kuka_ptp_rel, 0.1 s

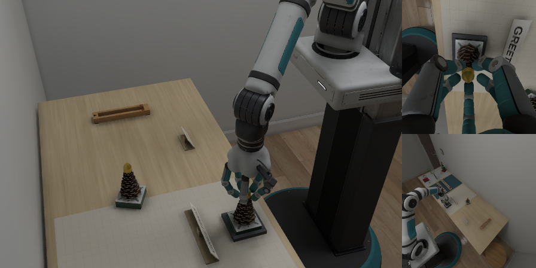R joints -43 39 96 0 45 89, 479 385 120, 0 0 -100, 70 -72 0, 29, tips 0 -23 147, 21 -7 147, 13 18 147, -13 18 147, -22 -7 147. Torso joints 760. Base. Camera 785 1111 891, -20 -77 -60, -97 25 0

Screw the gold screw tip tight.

PTP_REL {A1 0.02, A2 -0.03, A3 0.07, A4 -0.01, A5 -0.04, A6 -11.48}
GRIP(29.0)
